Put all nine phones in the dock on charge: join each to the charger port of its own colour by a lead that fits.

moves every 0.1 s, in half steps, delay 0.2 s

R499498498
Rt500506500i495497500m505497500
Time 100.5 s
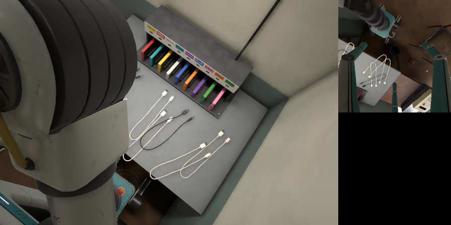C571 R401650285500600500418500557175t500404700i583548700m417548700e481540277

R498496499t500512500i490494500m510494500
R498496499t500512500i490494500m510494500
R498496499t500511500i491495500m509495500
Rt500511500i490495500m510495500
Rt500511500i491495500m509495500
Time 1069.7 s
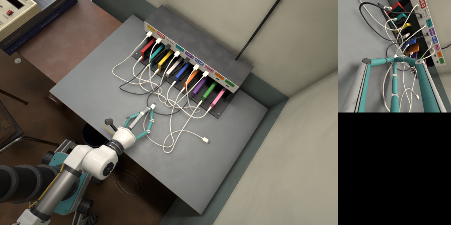C571 R498704321553537576582453466000t500492699i504502698m494505699e401663198

R498484494
R500470487501500502500
R506450477503502503500
R513436467
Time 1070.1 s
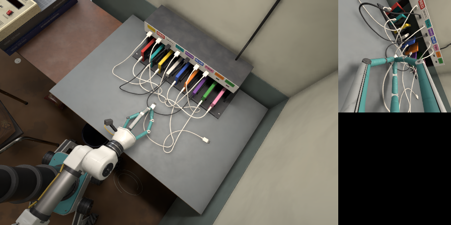C571 R498703321553537577582453466000t500492699i504502698m494505699e401663198

R526428461505502503500
R536428458
R546432459505502503500
R556436463
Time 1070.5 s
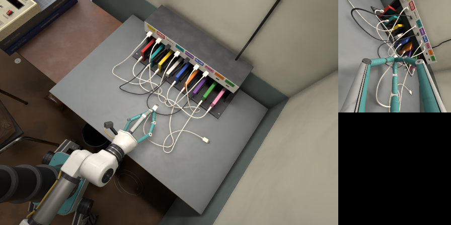C571 R500694315553536577582455465000t500493699i504502698m494505699e404660191

R564440471505502503500e579482456
R570444477e587482462
R575448486505504503500e590486473
R579454493e591490484
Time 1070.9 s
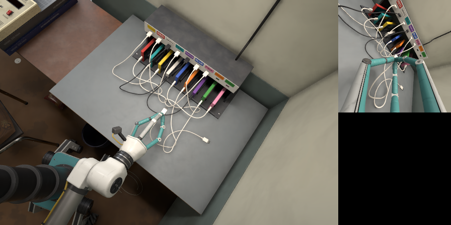C571 R511683309553535577583458463000t500493699i504502698m494505699e417656181

R580460504503504503500e593496496
R584464515503502503500e592500508
R585470525503502503500e591504519
R581474535505502503500e590506530
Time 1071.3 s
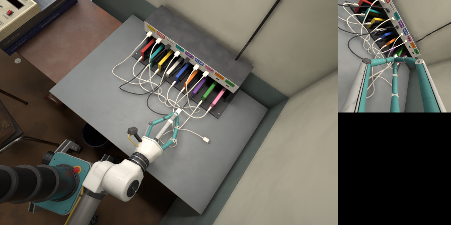C571 R524676308554535577583460461000t500493699i504502698m494505699e431655180

R579480543505504503500
R575484551
R571488558502504501500
R565492564503502503500
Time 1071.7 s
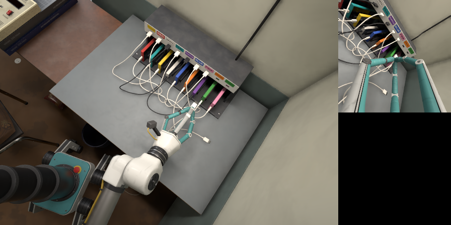C571 R537673314554533577583462459000t500493699i504502698m494505699e444657185

R558496570503502503500
R552498572505502503500
R541502567
R530502558502502501500
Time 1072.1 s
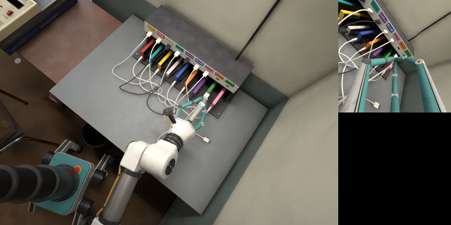C571 R546673323554533577583464457000t500493699i504502698m494505699e452659193

R520502546
R512502534
R506500521
R501498510e514496506
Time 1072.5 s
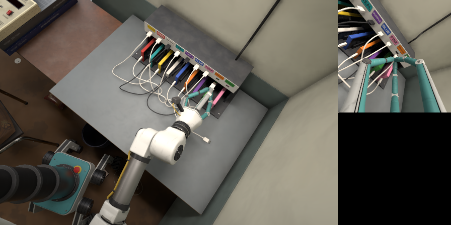C571 R552673333555532577583465456000t500493699i504502698m494505699e458663205

hold
hold
hold
hold
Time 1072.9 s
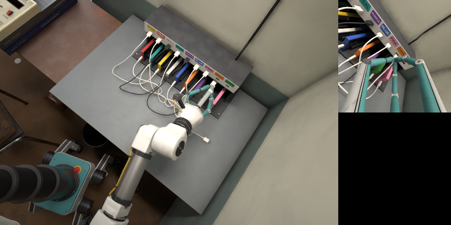C571 R553674334555532577583465456000t500493699i504502698m494505699e459663206

hold
hold
hold
R497496497
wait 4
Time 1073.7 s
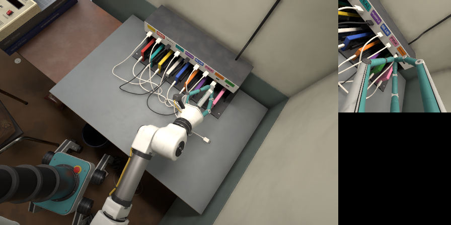C571 R553674334555532577583465456000t500493699i504502698m494505699e459663205

R499498504498502501500t500507498i494496497m508494497
R502498508496502499500i493496497m509494497
R503500512493502496500
R505500511493500496500
R505500509494500495500
R504498507
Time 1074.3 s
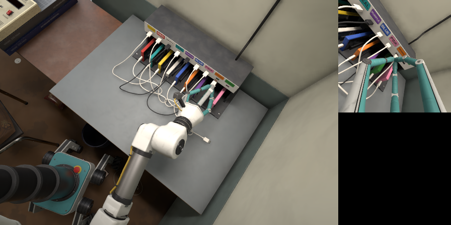C571 R553674335555534576582464456000t500493699i503502698m494505699e460663207

R501498504497500497500
hold
hold
hold
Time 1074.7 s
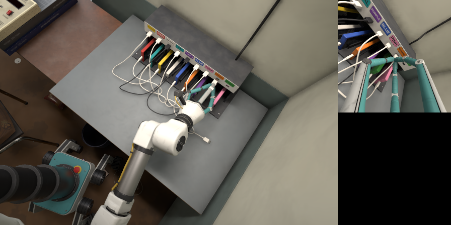C571 R554674336556535575582462457000t500493699i503502698m494505699e461663208

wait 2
R498498501
R499498502
R499498502499500498500
R499498502
R499498502
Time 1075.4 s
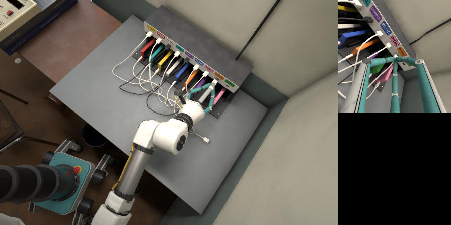C571 R555675337556535575581461457000t500493699i503502698m494505699e461663209

R501496502
R501496504
hold
Rt500509497i492495497m510493496
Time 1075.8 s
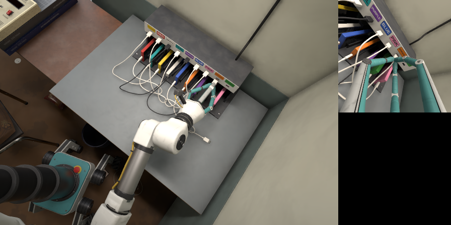C571 R555675337557535575581460457000t500493699i503502698m494505699e461663209

Rt500510497i491494496m512492495
Rt500511496i490494495m513491494
hold
Rt500507497i495497498m508493496
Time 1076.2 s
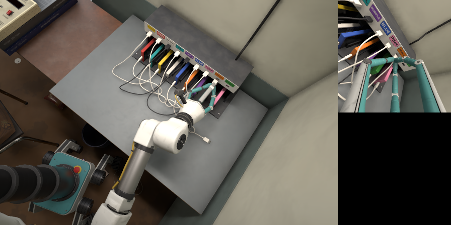C571 R555675337557535575581460457000t500494699i501501697m495505699e461663210

R498498501t500506498i495497499m507495497
Rt500507498i493496498m509494497
Rt500499501i503502502m499499501
Rt500504500i500500501m503496500
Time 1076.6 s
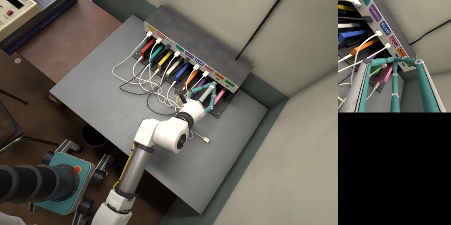C571 R555675337557535575581460457000t500493699i502501698m495505699e462663210

Rt500503499i499499500m504496498
R498498499502500501500t500504498i496498498m506496497
R499500496507502504500t500500499i500500499m502499498
R500504492513504509500t500495499i506503500m496502499
R499508490519504513500t500493500i508505501m494504500
R500512487523504516500i507504501
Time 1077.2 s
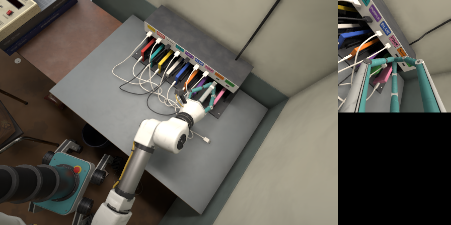C571 R555675337556534575581462456000t500492699i504503699m494503699e460664210

R500514487528506519500
R501516489530506523500
R501518489531506526500
R502518491529506529500
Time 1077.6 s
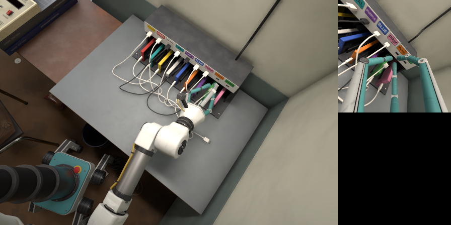C571 R556677336556529578583476450015t500486699i512507700m488507699e456666210

R502520493530506531500
R503520495528506531500
R501518498526504530500
R501516498522504527500
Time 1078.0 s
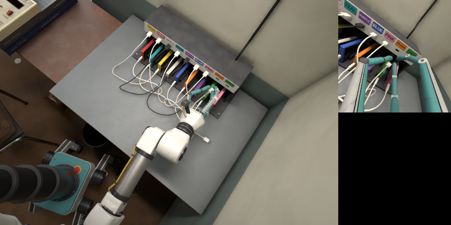C571 R556680335554525580584495445015t500486699i512507700m488507699e454666210

R499518498519502523500
R499516498516502518500
R500514500513500515500
R500510500512500511500
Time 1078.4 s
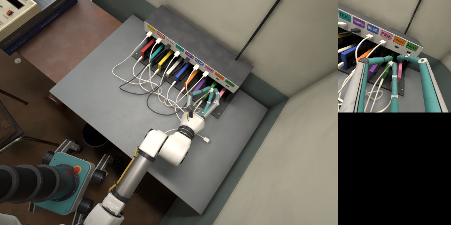C571 R557683335552521583581517444015t500486699i512507700m488507699e454666210

R499506498
R498502499
R496498499501500502500
hold
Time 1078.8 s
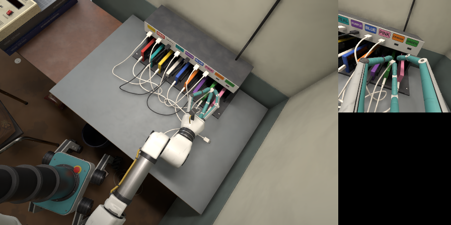C571 R557685335551520584580525445015t500486699i512507700m488507699e455666209

hold
hold
hold
R498500499t500499500i501500500m499501500
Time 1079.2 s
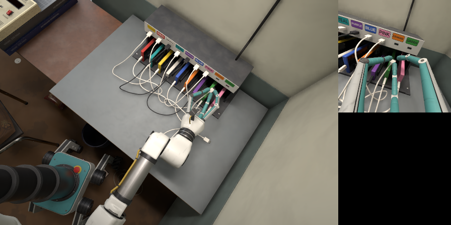C571 R557685335551520584580525445015t500486699i512507700m488507699e455666209

R498502501t500497500i503501500m497502500
R496506501t500497500
R496508501i502501500
R496510499
R496512499
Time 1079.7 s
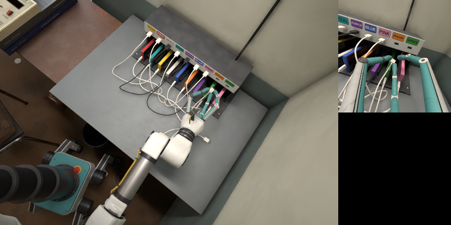C571 R557686335551520584580525445021t500483699i515508700m486508699e454666209

R496512499
R496512501
R496510501
R496510501
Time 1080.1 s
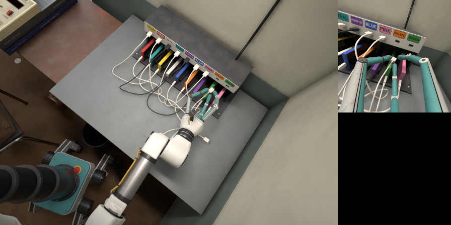C571 R557688335551520584580525445021t500483699i515508700m485509700e454666210

R498508501
R498506501
hold
R498500501
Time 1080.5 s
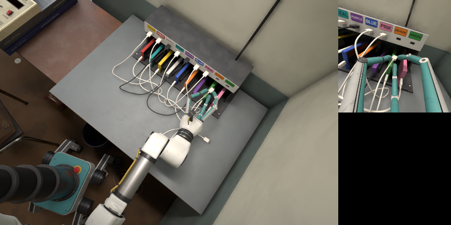C571 R556690335551520584580525445021t500483699i515508700m485509700e454666210

hold
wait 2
R498496501t500502499i497499499m503498499
R501498502t500506498i491495497m508495497
Rt500504500i496498500m504498500
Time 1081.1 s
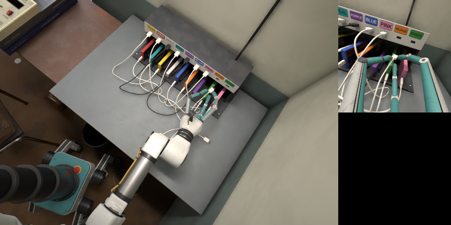C571 R557691335551520584580525445020t500483699i515508699m486508699e454666210

Ri498499501m502499501
Rt500497501i503502501m501499501
Rm503498500
Rm503497500
